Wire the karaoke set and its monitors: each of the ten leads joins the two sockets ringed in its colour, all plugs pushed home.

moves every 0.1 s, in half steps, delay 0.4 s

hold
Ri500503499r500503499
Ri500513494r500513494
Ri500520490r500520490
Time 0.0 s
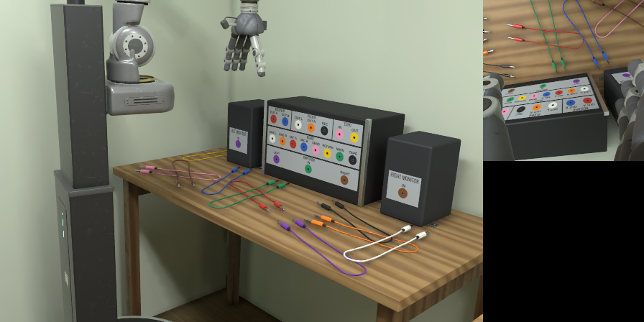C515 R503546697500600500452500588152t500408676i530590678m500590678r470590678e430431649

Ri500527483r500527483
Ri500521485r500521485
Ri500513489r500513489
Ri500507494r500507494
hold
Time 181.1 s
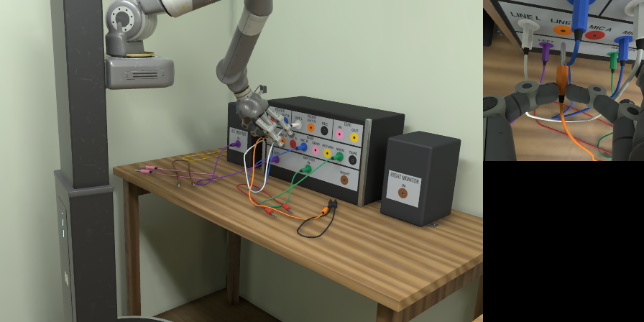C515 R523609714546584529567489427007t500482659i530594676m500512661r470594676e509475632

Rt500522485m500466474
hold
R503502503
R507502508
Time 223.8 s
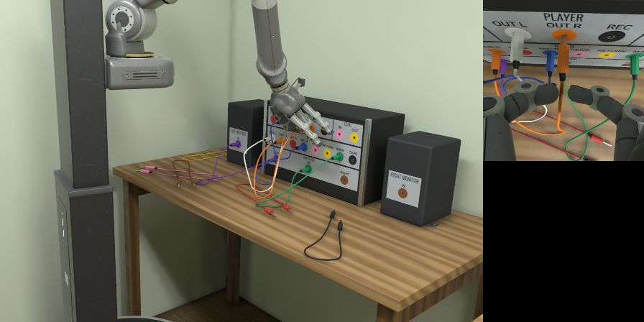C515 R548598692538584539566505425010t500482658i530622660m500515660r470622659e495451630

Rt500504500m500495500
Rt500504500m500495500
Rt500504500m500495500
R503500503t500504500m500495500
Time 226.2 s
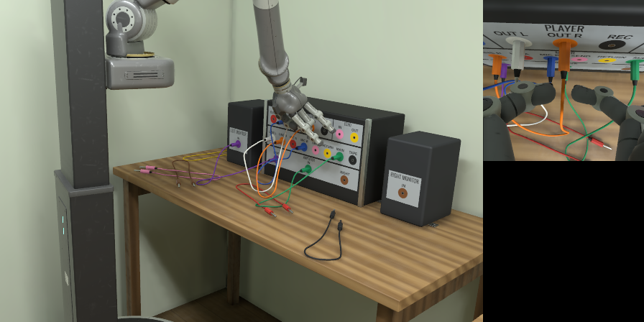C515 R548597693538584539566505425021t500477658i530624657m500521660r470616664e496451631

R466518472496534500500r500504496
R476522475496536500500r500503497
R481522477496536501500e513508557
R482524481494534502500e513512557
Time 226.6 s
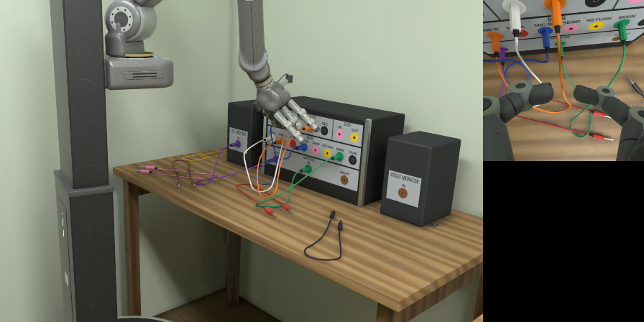C515 R536594682545584532553504415023t500476657i530625657m500522660r470621660e489444630

R485524482494536502500r500503497
R483524478494536502500
R485520476494534502500r500503497
R482520475494534502500r500503497
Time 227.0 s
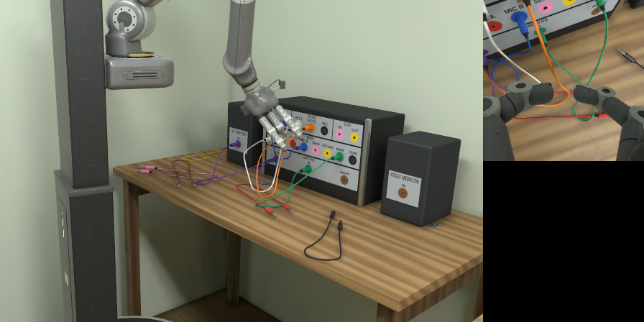C515 R530599676551584517528502404023t500476658i530625657m500522660r470620661e491444639

R484520474495536504500r500503497
R485518471497536503500r500503497
R483516472497534503500r500505496
R483516472497534503500
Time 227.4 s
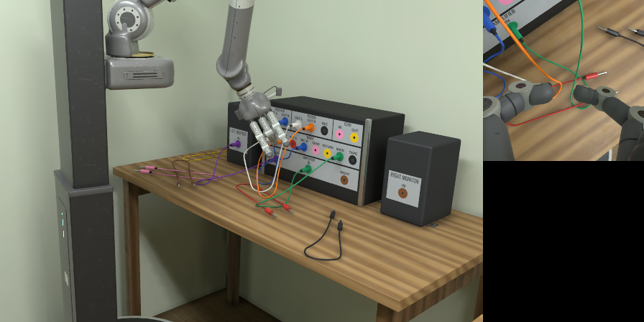C515 R526604670551586498498499400023t500476658i530625657m500522660r470617663e494448650

R485518471497536503500
R484518470495536504500r500505496
R483518472495534504500r500504496
R484520474497534503500
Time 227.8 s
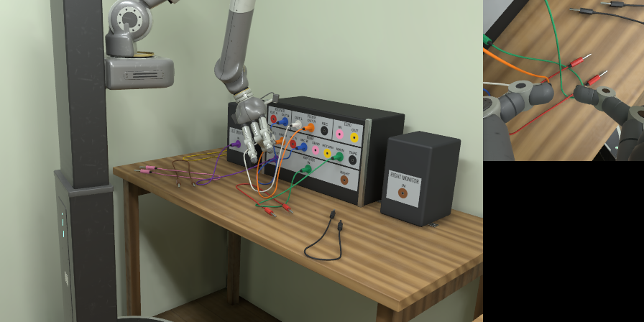C515 R523608664547587484474497403023t500476658i530625657m500522660r470618663e495451655

R484522474497534503500r500504496e514522508
R485526476497534503500r500503497
R485532478497536503500
R489540481497536503500
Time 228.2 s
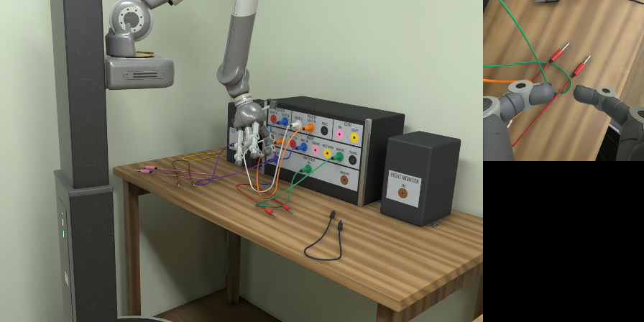C515 R519612657539587470449493414023t500476658i530625657m500522660r470622660e497454660

R495556487498532501500r500503497
R504574492498528501500e537576512
R509572501499520503500e531574510
R511558507498510501500r500503497e522560509
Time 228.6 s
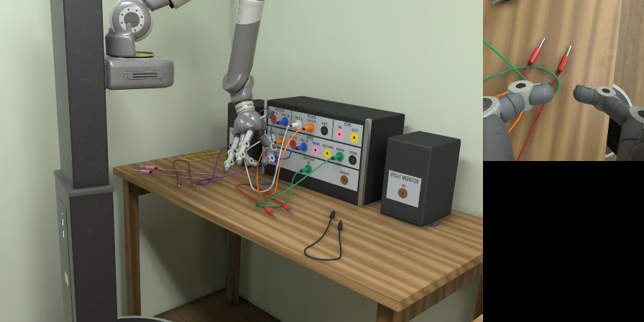C515 R515620651525587458425490434023t500476658i530625657m500522660r470620661e501462663

R507536506e513538506
Rr500503497e504512500
R502500499r500507494
hold
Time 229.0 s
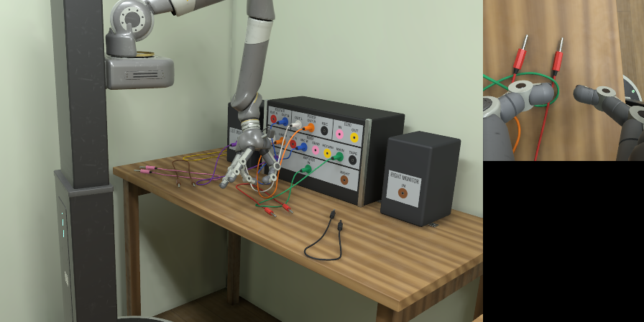C515 R517635650518587453416489447023t500476658i530625657m500522660r470619662e508477666

R500500500r500507493
R507514489r500503497
R516534475r500502498
R523548464r500502498
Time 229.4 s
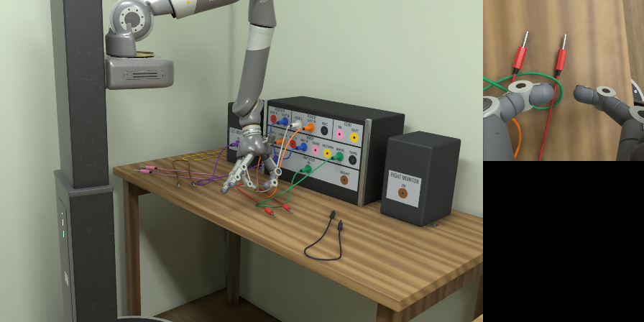C515 R517636650518587453416489447023t500476658i530625657m500522660r470620661e508479666

R525554463r500504496
R516550475
R506540487
R503524497
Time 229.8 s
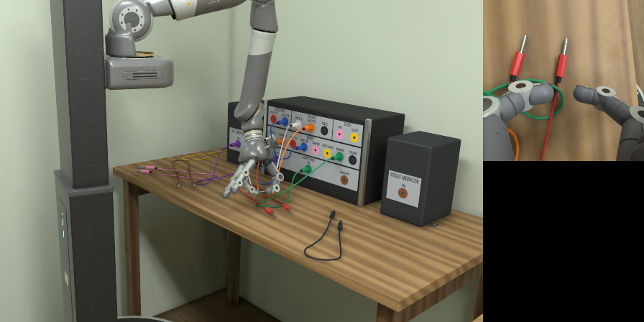C515 R519642647518587453416489447023t500476658i530625657m500522660r470622659e510483664

hold
hold
Rt500499502m500499500r500503497
Rt500503502m500495500
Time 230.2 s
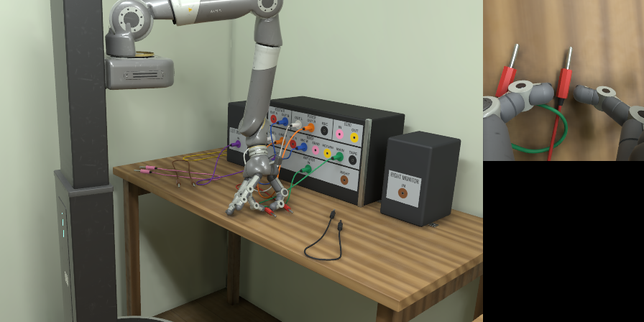C515 R522651642518587453416489447022t500477657i530625657m500522660r470622660e513493662

hold
Rm500495500
Rt500503501m500495500
Rm500501500
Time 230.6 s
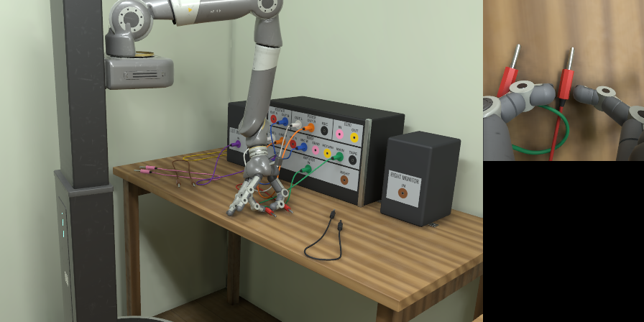C515 R523652642518587454416489447020t500478656i530625657m500522660r470621660e513494662

Rt500503501m500502500
Rt500503501m500502500
Rt500503501
Rt500499500m500498499
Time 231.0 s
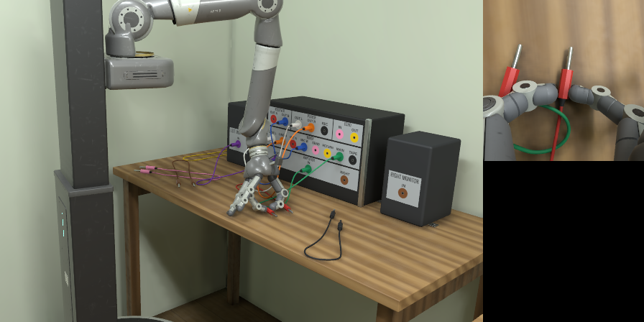C515 R523652642518587454416490447011t500481657i530625657m500516660r470621660e513493662

Rt500506497i500496504m500485493r500501499
Rt500513492i500493506m500475485r500498502
Rt500516490i500493506m500473482r500494504
Rt500517490i500492506m500473482r500493505
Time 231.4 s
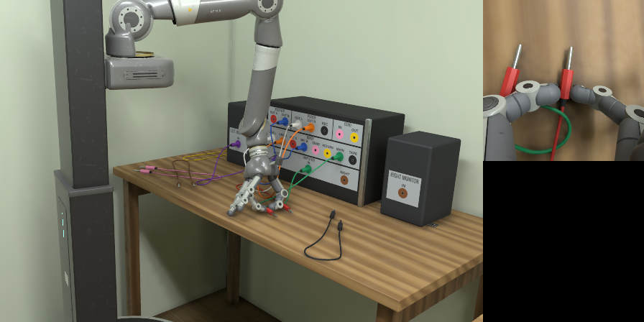C515 R523652642518587454416490447011t500484657i530625657m500518660r470621660e513493662

Rt500518489i500492506m500472481r500492506
Ri500492506m500471481r500492506
Rt500519488i500492505m500470479
Ri500492505r500492506
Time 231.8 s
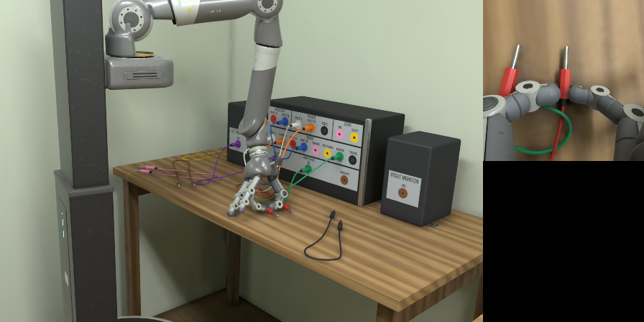C515 R523652642518587454416489447008t500484657i530618662m500515659r470618663e513494662

Rt500520487i500492505m500469478
R499486498502500499500i500492504
R499462496e496460482
R498430501504492499500t500520487i500496502r500495503
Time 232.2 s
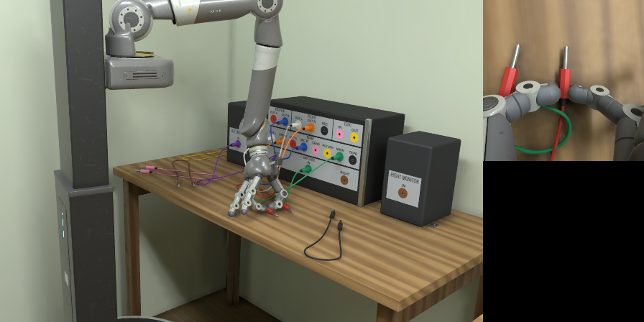C515 R522651642517587453416488447008t500484657i530607670m500515660r470616664e513493662

R499406509507486502500t500517490i500494503m500473482r500495503
R502400523508480504500t500513492i500493503m500478486r500494503
R504406535508472505500t500515491i500496502m500475484r500494503e460400479
R504416544509468507500t500517489m500472481e458412479
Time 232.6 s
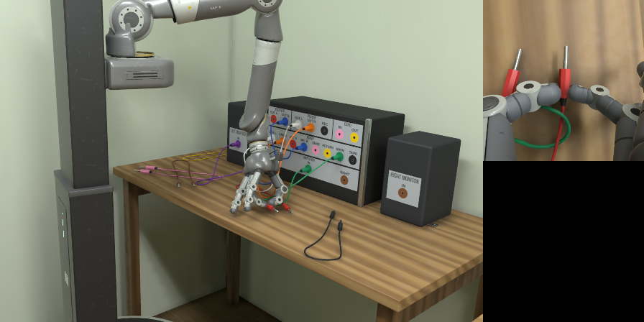C515 R522646642517587454417489446007t500485657i530599674m500515660r470609669e512489660

R505426547509466507500t500519487m500470478r500495502e458424486
R503438552507466506500t500520486i500500499m500468476r500495502e461436493
R501444553507466506500r500495502
R499448554506464504500r500496502
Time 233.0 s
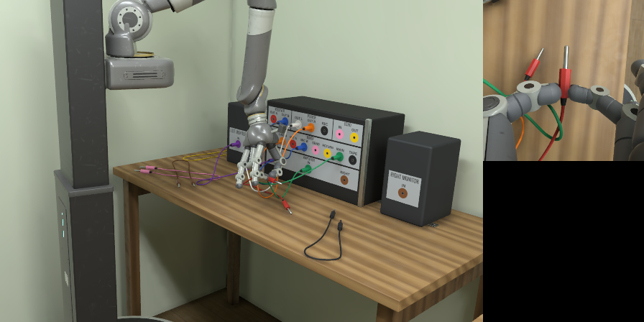C515 R523624648523591464428490431007t500485658i530594677m500515660r470602673e505467656

R495450555503464503500i500501500m500468477
R493454556503464501500
R491458555502464499500
R490462553503466497500
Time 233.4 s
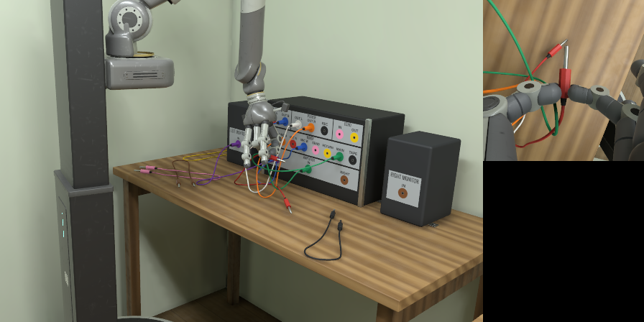C515 R523610660527593476450492414007t500485658i530593676m500515661r470596675e496452654

R489464551503466497500
R487468552502464495500
R489474549502464493500e483484494
R489482545503466490500e494492489
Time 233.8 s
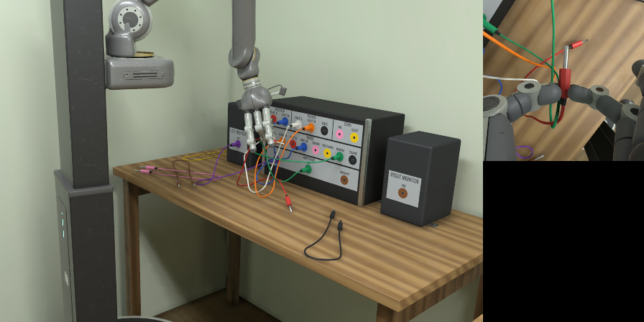C515 R522600672532594485476493403007t500485658i530594676m500515661r470594677e487442656

R494486541503466490500e501498487
R497494537505466490500e510506481
R502502533507466489500e521516475
R504512528507466491500e535528468
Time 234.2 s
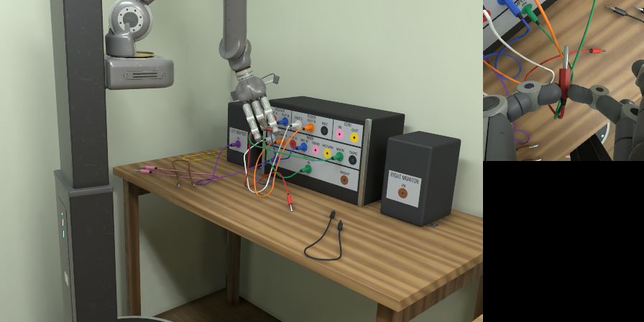C515 R519594684539592496503495400007t500485658i530594677m500515661r470594677e482437657

R511522524507468491500e545538460
R520532520507466491500e554552450
R528540517507466491500
R537550520510466492500
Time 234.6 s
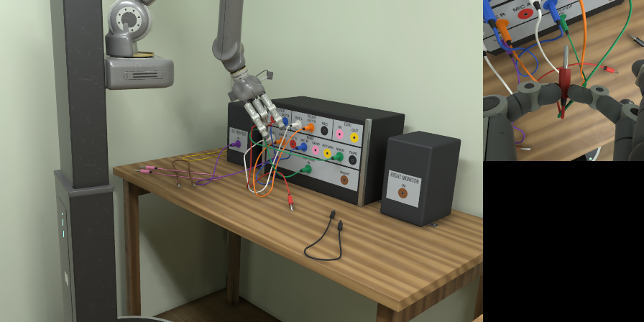C515 R519594693546588512532497405007t500485658i530594677m500515661r470594677e486440652

R548558527511468494500
R551554532509474495500
R544544539505484496500
R530540534504492499500
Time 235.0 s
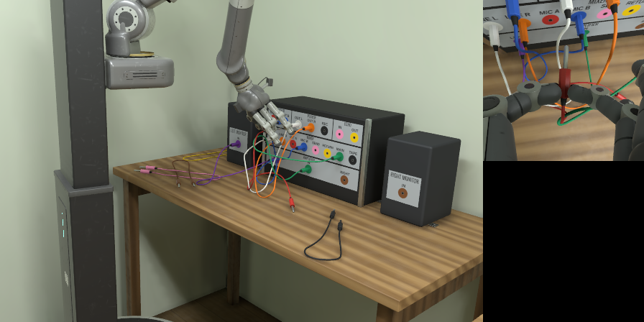C515 R524600698547584527553498415007t500485658i530594677m500515661r470594677e494448644

R517544522
R510534509
Rt500519487m500469478
R501502502t500521486m500467476
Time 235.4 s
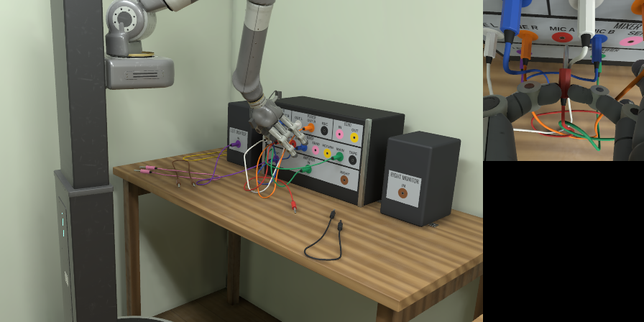C515 R534612707544581539567500426007t500485658i530595676m500515661r470594677e506467638

hold
R500502500
hold
R499502503501500504500
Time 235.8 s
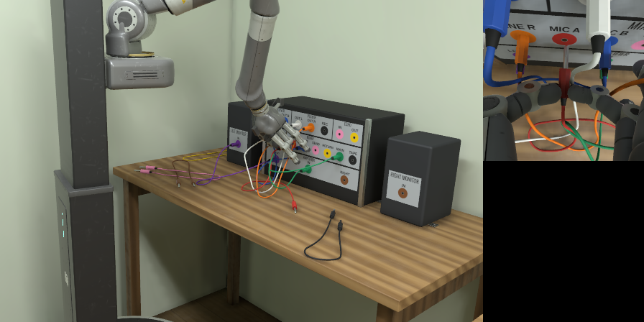C515 R535617708544581540567500425007t500485658i530595676m500515661r470594677e508471639

R500502506504500509500
R506502511504500509500
R514500514
R511500513
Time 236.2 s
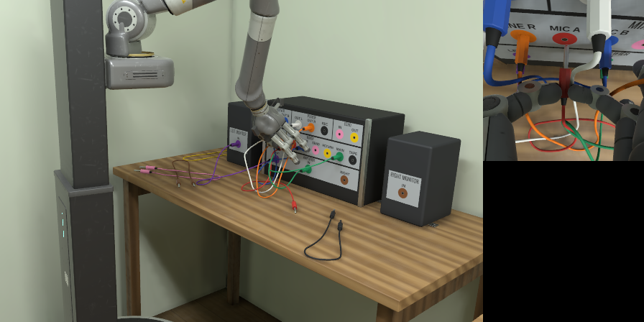C515 R535617708544581540567501425007t500485658i530595676m500516661r470594677e508472638

hold
R503500503
hold
hold
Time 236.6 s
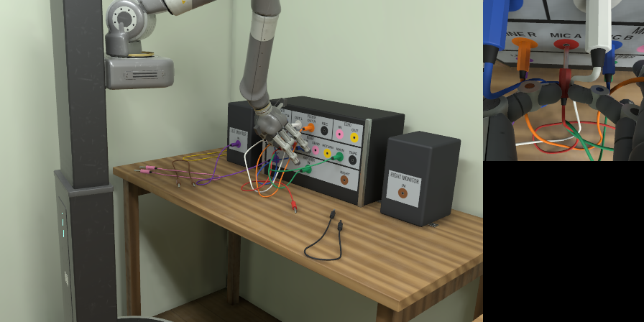C515 R537617710540582541566505425007t500485658i530595676m500516661r470594677e508472638

R503496503
R506490504500498500500
R507492506506498493500
R507494506511498485500
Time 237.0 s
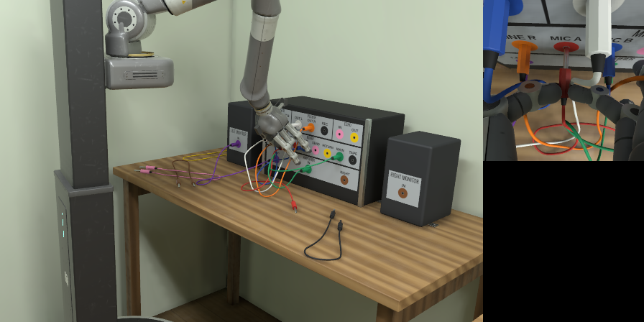C515 R537617710541582541566505425007t500485658i530595676m500516661r470594677e508472638

R508496505511500485500
R514496510509500490500
R512498508504498494500
hold
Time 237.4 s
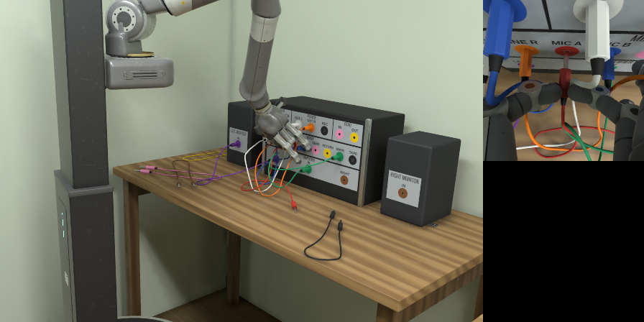C515 R538616711545577545566505425007t500485659i530594677m500515661r470594677e509475633

hold
R512496510498498501500
R513494512495498504500
R513494512493498505500
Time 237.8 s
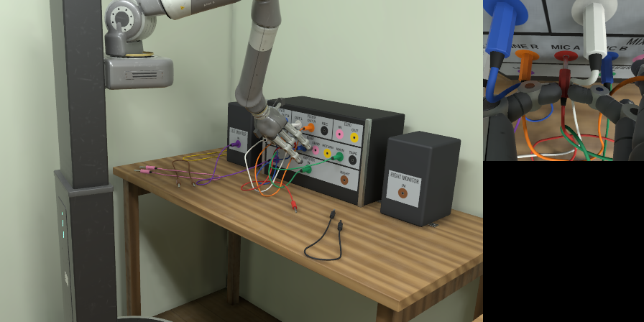C515 R538616712548573548566506425007t500485659i530594677m500515661r470594677e510479630

R513498512493498505500
R512500510
R512500508499496498500
R514500508502496495500
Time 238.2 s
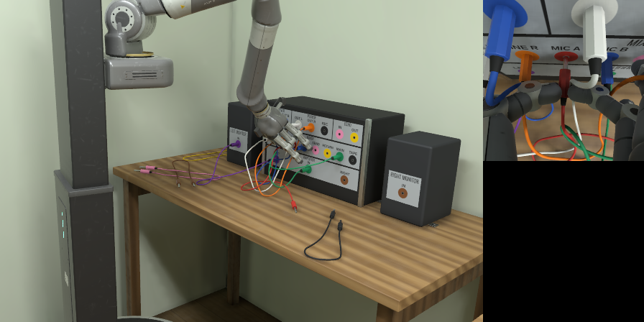C515 R539616712547575547566506425007t500485659i530594677m500515661r470594677e510478631

R514498508504498494500
R514498508501498497500
R512498510
R510496509496498501500
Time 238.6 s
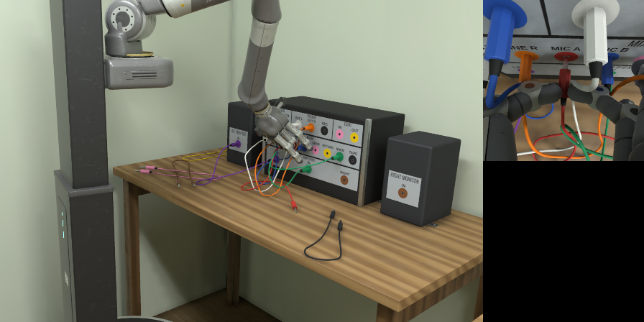C515 R539616712546576546566506425007t500485659i530594677m500515661r470594677e510476633

hold
hold
R509498507
R501500502500500500500
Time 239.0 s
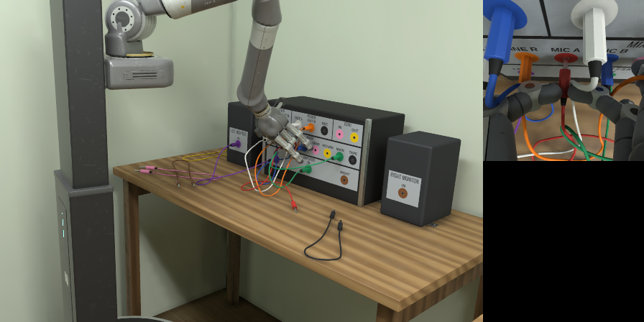C515 R539616712547575547566506425007t500485659i530594677m500515661r470594677e510478631

hold
hold
hold
R500500500500500500500
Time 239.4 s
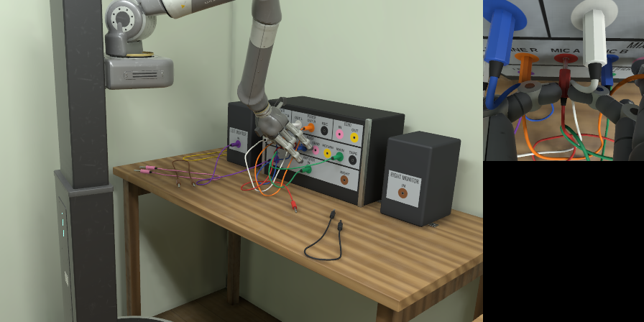C515 R539615712547575546565506424007t500485659i530594677m500515661r470594677e510478632

hold
hold
hold
Rt500521485
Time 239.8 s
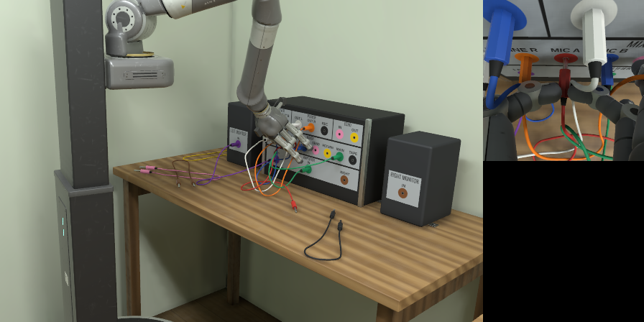C515 R539616712548575547564506424007t500485659i530594677m500515661r470594677e510478631

Rt500519487i500504498m500470479r500504498
Rt500509493i500516491m500482489r500516491
Rt500499498i500522488m500496497r500517491
Rt500496499i500522487m500501499r500521487
Ri500522483r500516489
Rt500496500i500517485r500510491
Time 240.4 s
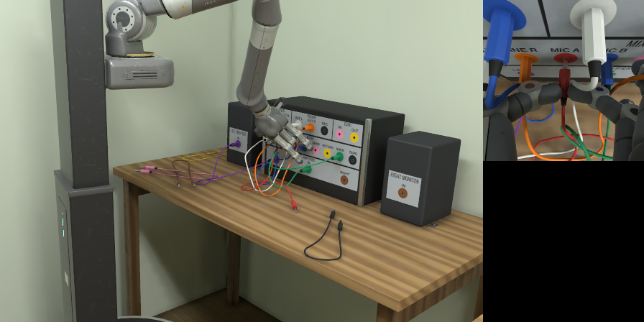C515 R539616712548575547564506424007t500485659i530596676m500515661r470596676e510478631

R498492494497496499500i500514487r500506494
R491484488496494500500i500509491
R485486482i500506493
R477498479497500499500i500502497
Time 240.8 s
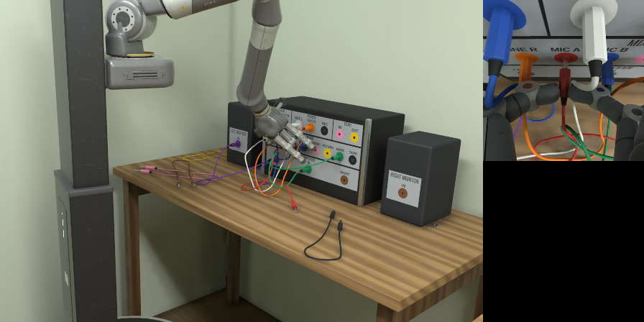C515 R539616712547575547564507424011t500483658i530621661m500517660r470620661e510478631

R480510480t500500501i500497503
R485518484t500501501
R492516490t500501500i500500501
R497508497i500499500
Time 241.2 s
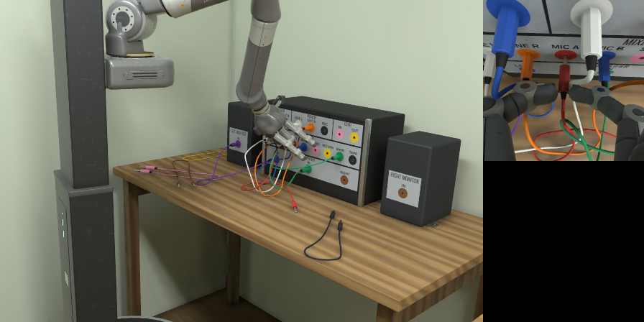C515 R536614709547575547566505425013t500481657i530630652m500517660r470624657e509476629

Ri500499501
hold
Rm500499500
Rt500505500m500495500
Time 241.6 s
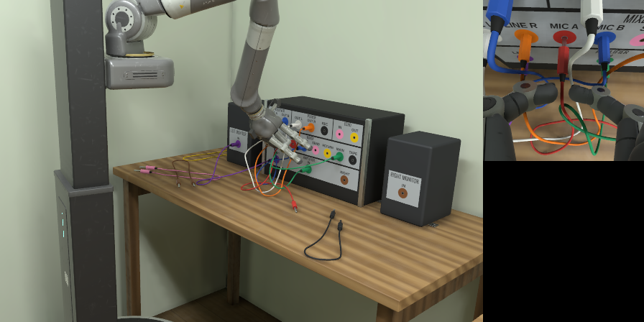C515 R534617706547575546566505425012t500481658i530626656m500517660r470624657e510478627

Rm500495500
Rm500495500
Rt500504500m500495500
Rt500504500m500495500
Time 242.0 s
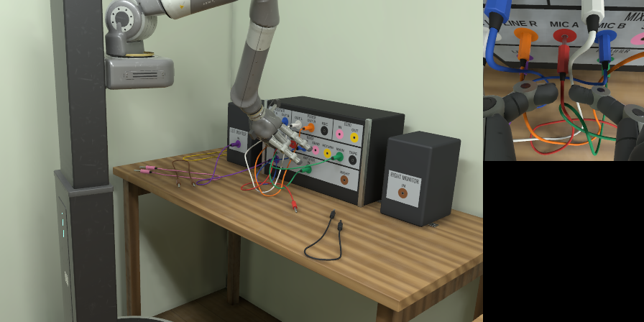C515 R534617707547575546566505425012t500481658i530625656m500516660r470624657e510478627

Rt500504500m500495500
R503500503t500504500m500494500
R512500508t500500499m500496498
R518498515t500509494i500498502m500485490r500498502
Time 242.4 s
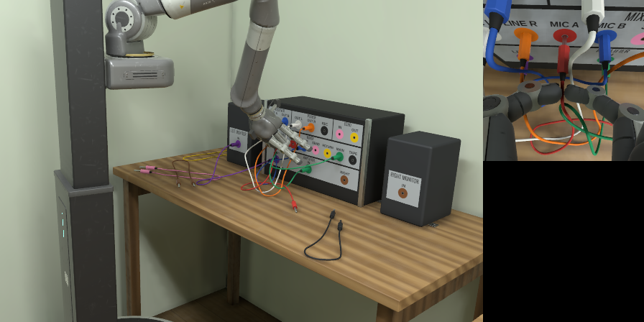C515 R534617707547575546566505425001t500486658i530625657m500510660r470624657e510478627

R522498519t500516489i500494505m500474481r500495504
R526498522t500521486i500491508m500468474r500493506
R531498527i500492506r500492506
R528500524i500492506r500492506
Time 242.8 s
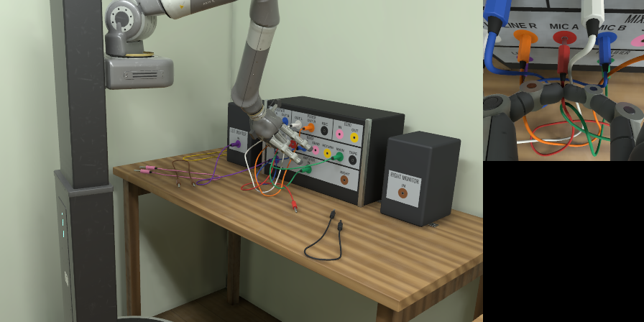C515 R535617707547575546566505425000t500487659i530625657m500508661r470624657e510478628

R519498516i500492506m500468476r500492506
Ri500492505r500492505
Ri500492505r500492505
Rr500492505
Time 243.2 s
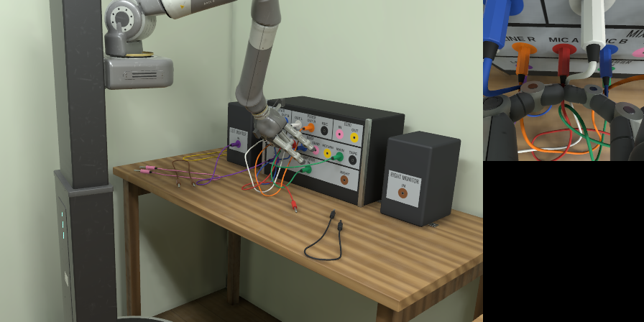C515 R538617710546576546566505425000t500489656i530615665m500508659r470616663e510478631

Ri500494503r500492504
Rr500492504
Ri500495502r500493504
R512498510t500515490i500501500m500473480r500499501
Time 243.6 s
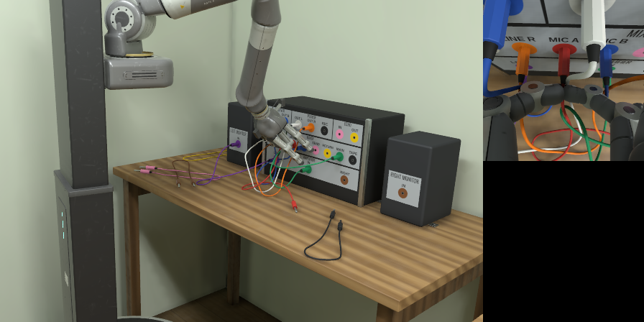C515 R538617710547576546566505425000t500489656i530605671m500508660r470606670e510478631

R503500503t500504496i500512493m500489491r500511494
R500500500500500500500t500491501i500519487m500508498r500517490
R497500499t500487501i500520486m500513500r500520487
R490496491499500498500t500486502i500514489m500515501r500517488
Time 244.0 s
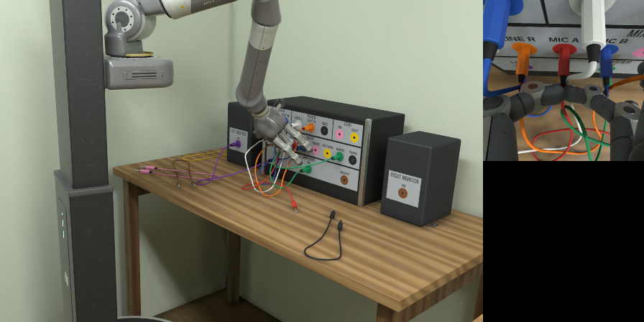C515 R538617710547576546566505425000t500489657i530600674m500508660r470598674e510478631

R475492479500500496500t500491501m500510502
R467488470500500494500m500504501
R464488467500500494500t500500501m500500501
R463486465499502496500t500501500m500499500
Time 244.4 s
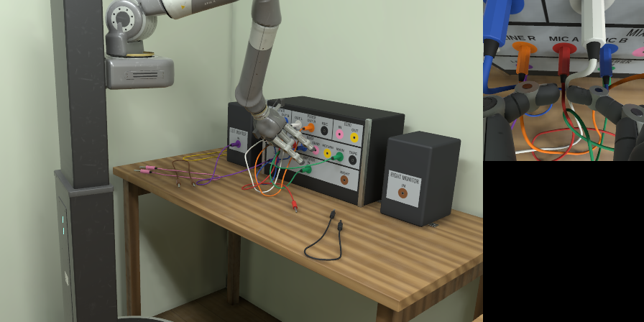C515 R536617709547575546566505425017t500479657i530622659m500519659r470620661e510478630

R462484461497504499500
R460478455496508501500
R461472448493512505500
R463470448491514510500
